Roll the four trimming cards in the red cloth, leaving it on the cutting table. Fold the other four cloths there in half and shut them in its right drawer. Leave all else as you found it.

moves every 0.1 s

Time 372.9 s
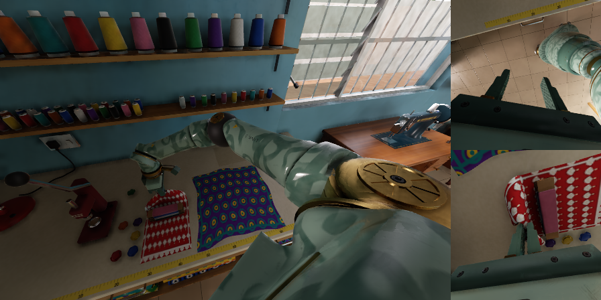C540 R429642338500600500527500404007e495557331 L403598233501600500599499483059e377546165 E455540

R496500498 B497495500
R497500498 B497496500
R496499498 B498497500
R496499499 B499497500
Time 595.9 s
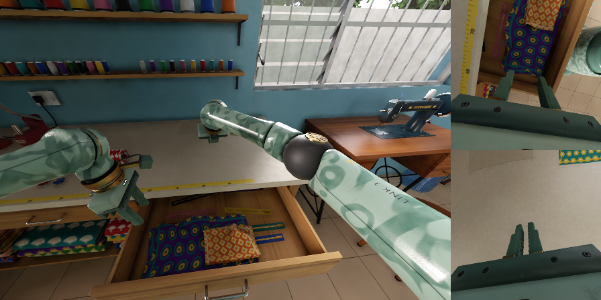C535 R480592390488581557598500521010e538549307 L440596304521598504518500402044e374550254 E490535

R511500501500502500500 B499495511
R512499501500503500500 B499495512
R512498500500503500500 B500495513
R512499501500503500500e511496501 B500494513
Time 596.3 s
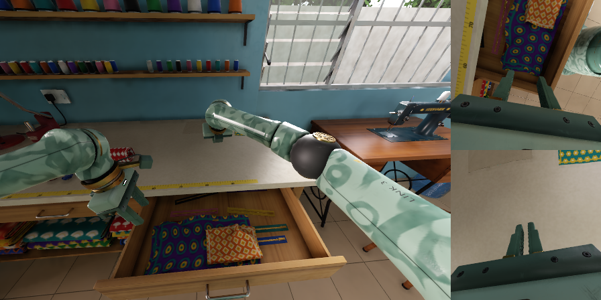C535 R485592390490581558599500517010e542549307 L440596304521598504518500402044e374550255 E490535

R514500501500503500500 B499494513
R515499500500503500500 B499494514
R515499499500503500500 B499494515
R515500500500503500500 B499493516
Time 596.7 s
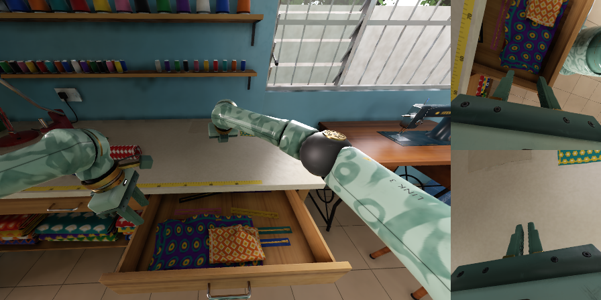C535 R492592391493581558599500513010e548548308 L440596304521598504518500402044e374550255 E490535

R516500500500503500500 B499493516
R517499500500503500500 B500493516
R516499500500503500500 B500493517
R517499500500504500500 B499492518
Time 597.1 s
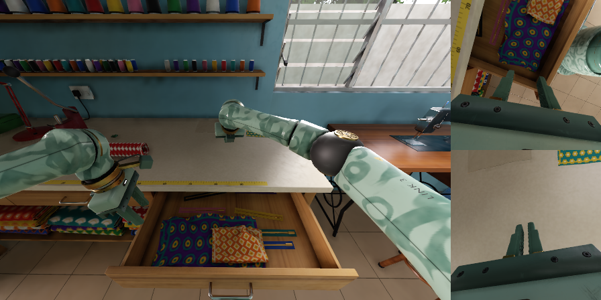C535 R499593391495581559600500508010e553548308 L440596304521598504518500402044e374550254 E490535

R518499499500504500500 B499492518
R519498498500504500500 B499492518
R519500498500504500500 B499492519
R519500498500504500500 B499492520
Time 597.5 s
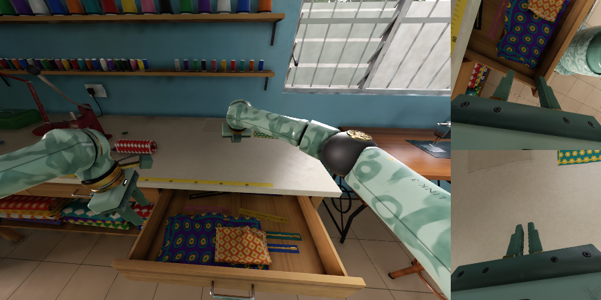C535 R507593391499581559600500502010e560548308 L440596304521598504518500402044e374550254 E490535

R520499498500504500500 B499491520
R520499498500504500500 B499491520
R521499497500504500500e516496498 B499491521
R521499497500504500500 B499491522
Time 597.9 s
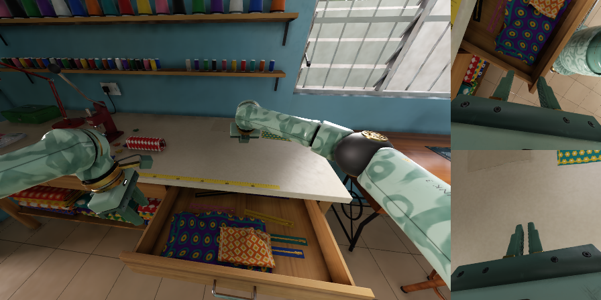C535 R515593390502581559600500496010e567548308 L440596304521598504518500402044e374550254 E490535

R521499496500505500500 B499491522
R521500496499505500500 B499491522
R521500496499504500500 B499490522
R522499495500504500500 B499490522
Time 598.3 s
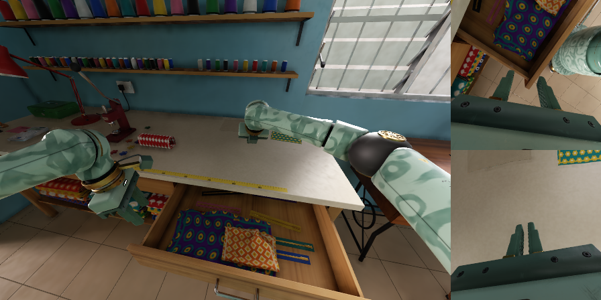C535 R525593389506581558599500489010e574548307 L440596304521598504518500402044e375550254 E490535

R523499494500505500500 B499490523
R522500494500505500500 B499490523
R521500494500505500500 B499490524
R523500493500505500500 B499490524
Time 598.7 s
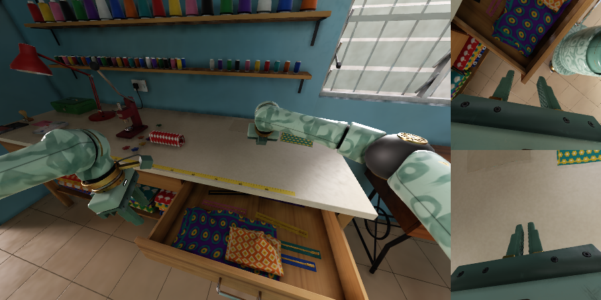C535 R534593387511581558598500482010e581548305 L440596304521598504518500402044e374550254 E490535

R523499492500505500500 B499490524
R523499492500505500500 B499489524
R523499492500505500500 B499489524
R523500491500505500500 B499489525
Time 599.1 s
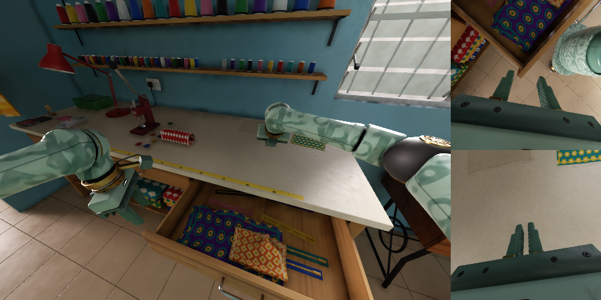C535 R543593384514581557597500475010e588548303 L440596304521598504518500402044e375550253 E490535

R522500491500505500500e516496493 B499489525
R522499491500505500500 B499489525
R524499490499506500500 B499489525
R523499489499506500500 B499490525
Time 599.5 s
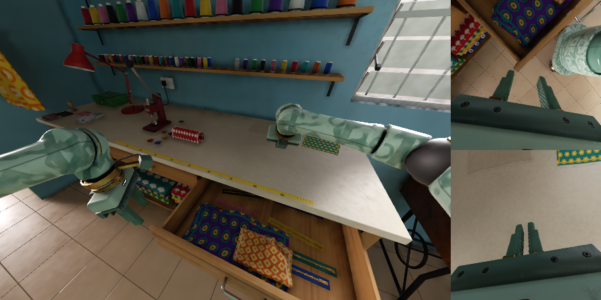C535 R553592380519581556595500468010e595546299 L440595304521598504518500402044e374550253 E490535

R522499488500505500500 B499489526
R522499489500505500500 B499489525
R523500488500505500500 B498489525
R522500487500505500500 B498489526
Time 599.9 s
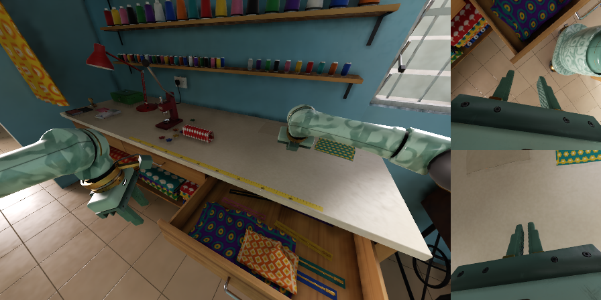C535 R564592374523581554592500460010e603546293 L440596304521598504518500402044e374550254 E490535

R521499487500505500500 B499489526
R521500487500506500500 B499489525
R521501487500506500500 B499489525
R521499486500505500500 B499489525
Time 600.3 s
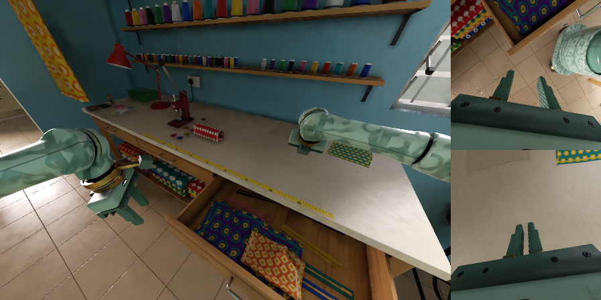C535 R574592369528581552588501452010e609546288 L440596304521598504518500402044e374550254 E490535

R520499486499505500500 B499489525
R520500485499505500500 B499490525
R520500484500505500500 B499489525
R519499485500505500500 B499489525
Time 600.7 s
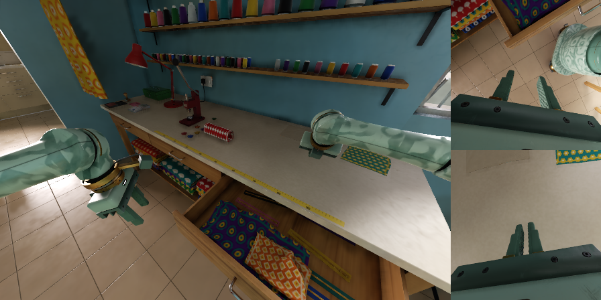C535 R581592363531581550585500447010e615546284 L440596304521598504518500402044e374550253 E490535

R519500485500505500500 B499489525
R518500484500505500500 B499490524
R518499484500505500500 B499490524
R518499484500505500500 B499490524
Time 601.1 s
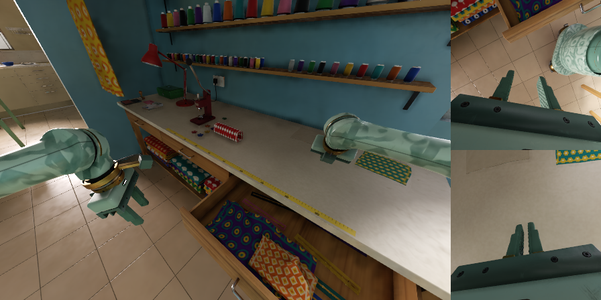C535 R590592356535581547580501440010e620546276 L440596304521598504518500402044e374550254 E490535

R517500483499505500500 B499489524
R516500483499505500500 B499490524
R516499484500505500500 B499490524
R515499483500505499500 B499490523
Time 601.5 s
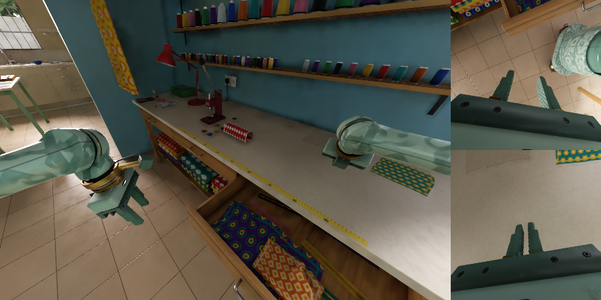C535 R598592349538581544575500434010e624546270 L440596304521598504518500402044e374550254 E490535

R515500483500505500500 B499490522
R515500483500505500500 B499490522
R514499484500505500500 B499491522
R514499484500504500500 B499491522
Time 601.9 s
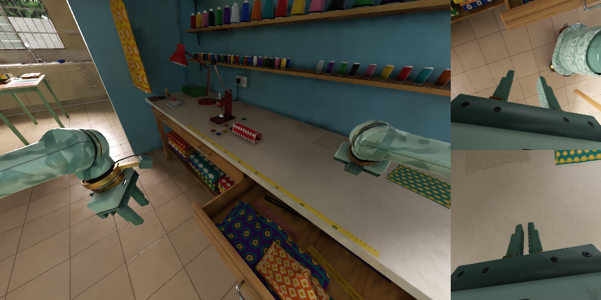C535 R604592342542581541570500429010e628546263 L440595304521598504518500402044e374550254 E490535

R513500483500504500500 B499491521
R513500483500505500500 B499491521
R512500484499505500500 B499491521
R511499484499504500500 B499491520
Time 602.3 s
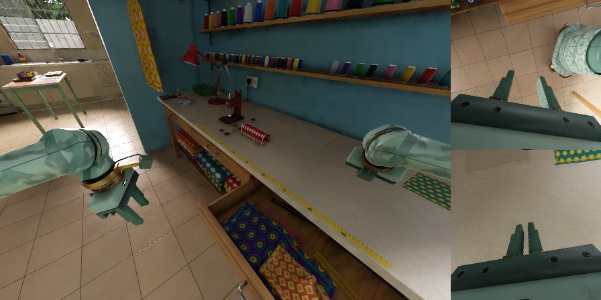C535 R610592335544581538565500424010e630546257 L440595304521598504518500402044e374550254 E490535

R511499484500504500500 B499491519
R511500484500504500500 B499492519
R510500484500504500500 B499492519
R509500485500504500500 B499492518
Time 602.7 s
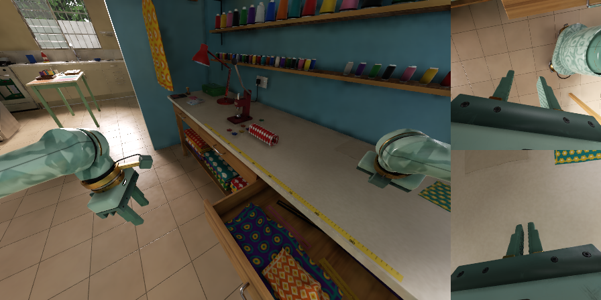C535 R614592329546581536561500421010e632546251 L440595304521598504518500402044e374550254 E490535

R509500485500503500500 B499493517
R509500485500503500500 B499493517
R507499485500504500500 B499493517
R508499486500504500500 B500493516
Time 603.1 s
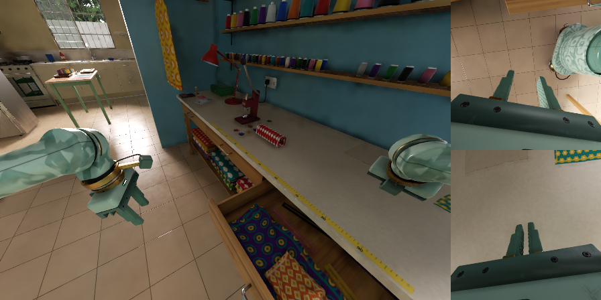C535 R618592322548581533556500417010e634545244 L440596304521598504518500402044e374550254 E490535

R508500487500503500500 B500493515
R507500487500503500500 B499493515
R506499487500503500500e502502490 B499494515
R506499487500503500500e501504490 B499494514
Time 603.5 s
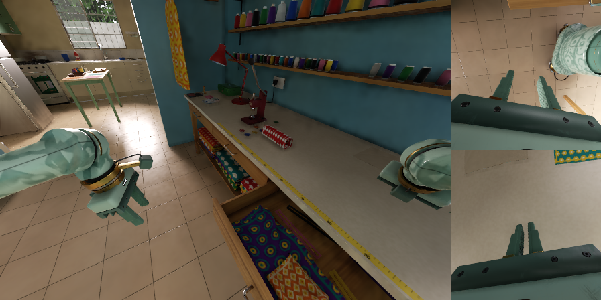C535 R621592316550581531552500415010e634545239 L440596304521598504518500402044e374550255 E490535

R505500489500503500500 B499495513
R506500489 B500495512
R505499489500502500500 B500495512
R505500489500503500500 B499495511
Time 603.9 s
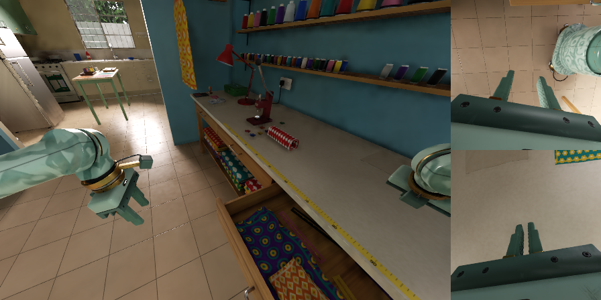C535 R624592311551581529549501413010e635546234 L440596304521598504518500402044e374550254 E490535

R504500490 B499495510
R504499491499502500500 B500496510
R503500492499502500500 B500496510
R503500492500502500500 B499496509
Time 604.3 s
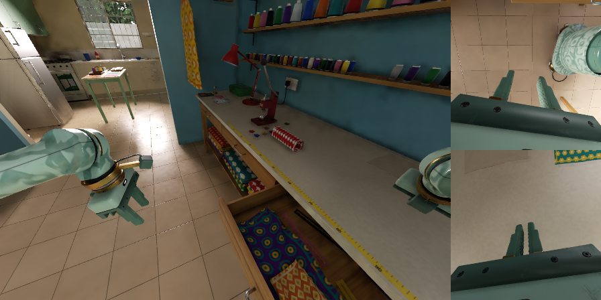C535 R625592308552581527547500412010e635546232 L440596304521598504518500402044e374550254 E490535

R503499492 B499496508
R503499492500501500500 B500497507
R502500494500502500500 B500498506
R502500495 B500498506
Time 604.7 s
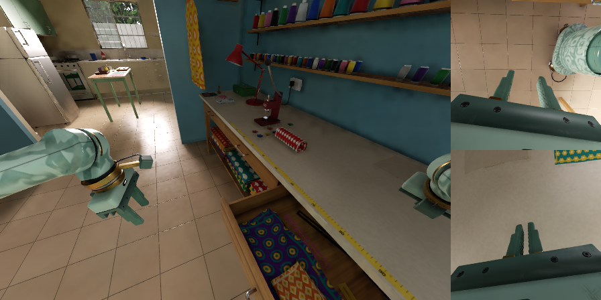C535 R627592305552581526544500410010e635546228 L440596304521598504518500402044e374550254 E490535

R502499495500501500500 B500498505
R502500495 B500498504
R501500496500501500500 B500498503
B500498503
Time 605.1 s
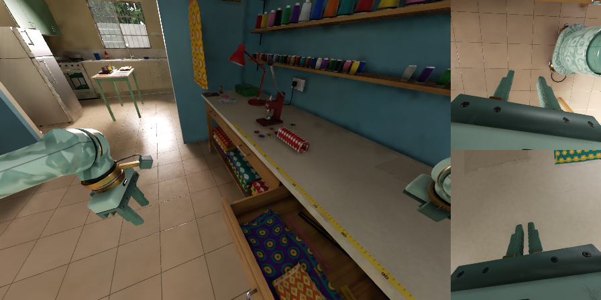C535 R627592303553581526543500410010e635546226 L440596304521598504518500402044e374550254 E490535

R501499498 B499499503
R501500498
hold
R500500499
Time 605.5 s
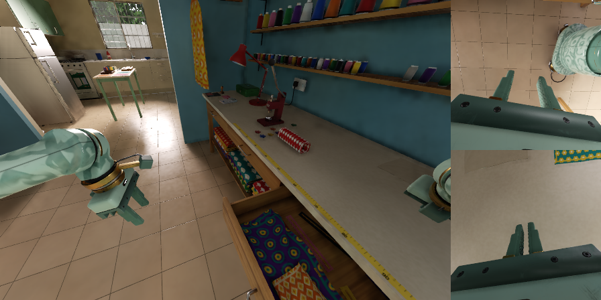C535 R628592302553581525543500410010e635546226 L440596304521598504518500402044e374550255 E490535

hold
R500499499
hold
hold
R515501508499499501500
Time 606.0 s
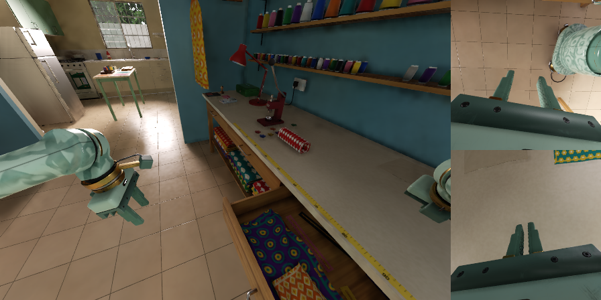C535 R627592302553581525543500410010e635546225 L440596304521598504518500402044e374550255 E490535

R531502516499499503503
R537503518499498504503
R537503518498498503494
R536502519498498503500e501505508
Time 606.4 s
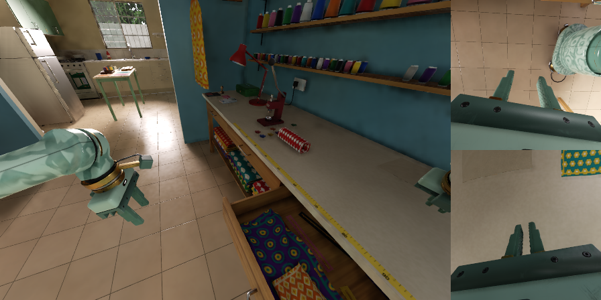C535 R640594309549584524545500411013e635546227 L440596304521598504518500402044e374550254 E490535

R536502519499498503500
R537502519499498503500
R537502519499498503495
R536502519499498503500
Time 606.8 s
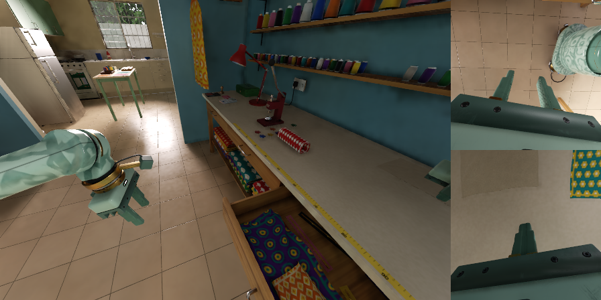C535 R656595317544587523547500412000e635547233 L440596304521598504518500402044e374550255 E490535

R537502519499498503500
R537502519499498503500
R534502518499498502500
R521501511500499501500
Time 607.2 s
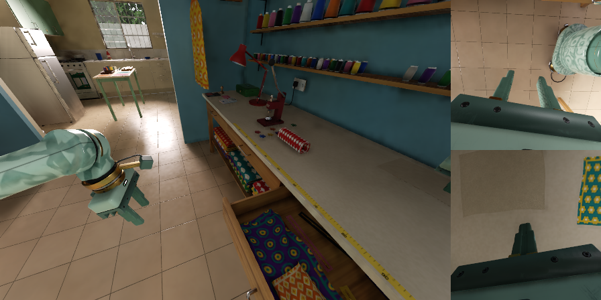C535 R673597326538590522550500413000e634546244 L440596304521598504518500402044e374550255 E490535

R507499504
hold
hold
R504501500497494498500
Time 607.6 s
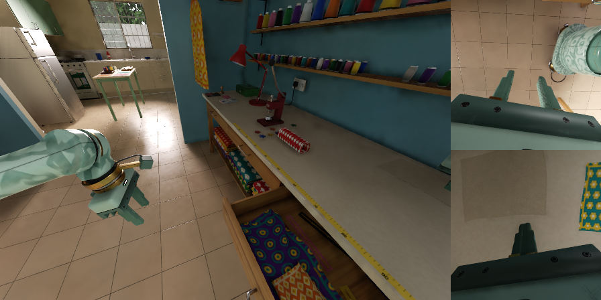C535 R675597328538590522550500413000e633546246 L440596304521598504518500402044e374550255 E490535

R507502500494488496500
R508503500494485495500
R508503499494485495500
R509502499494486496500
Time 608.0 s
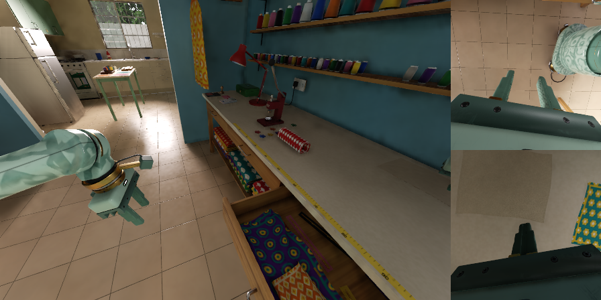C535 R678598328539589522566489426000e633546247 L440596304521598504518500402044e374550255 E490535

R508502500494486496500
R508502499494485495500
R508502499494486495500
R509502499494486496500
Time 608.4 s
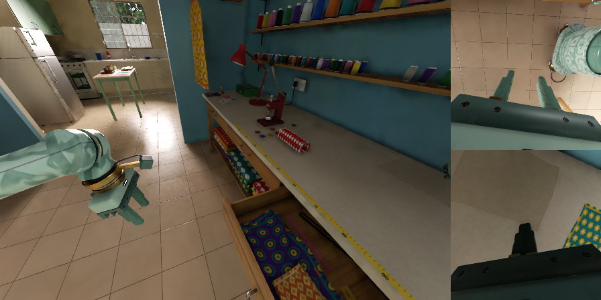C535 R682599328540589522578480441000e633546248 L440596304521598504518500402044e374550255 E490535

R508503499494486496500
R508503499494486495500
R508502500494485495500
R508502500494485496500
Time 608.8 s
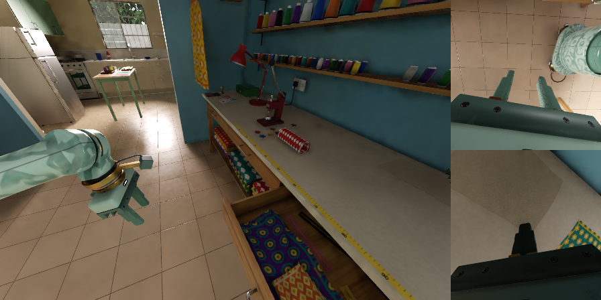C535 R686601328541588523588468464000e633546249 L440596304521598504518500402044e374550255 E490535

R508502499494486496500
R508502499494486495500
R508502499494486495500
R508502499494486495500
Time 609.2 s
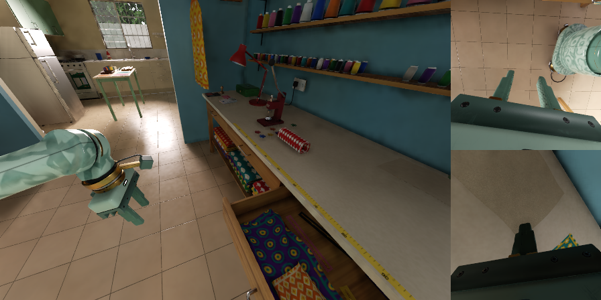C535 R689602327542588524591460487000e632546251 L440596304521598504518500402044e374550255 E490535

R508503500494485495500
R508503500494486496500
R508502500494486496500
R508502499494486495500
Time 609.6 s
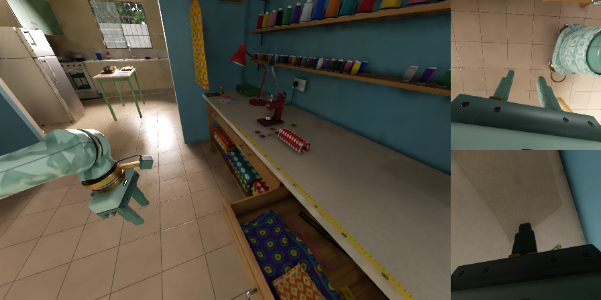C535 R692603328542587525589455508000e632547253 L440596304521598504518500402044e374550255 E490535

R508502499494486495500
R508502499493485495500
R508502500494485496500
R508503500494486496500
